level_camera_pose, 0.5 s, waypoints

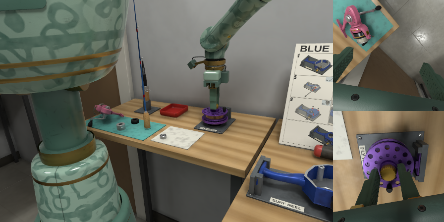R 145 277 795, -1 100 0, 40 1 92, 30. L -360 151 911, 0 100 0, -100 0 -1, 110. Base. Camera 355, -2 34 94, 100 7 0
R536569449499600500540501592030 L410538478500600500400500499110 B500500500

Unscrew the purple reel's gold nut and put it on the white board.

R536569449499600500540501592000
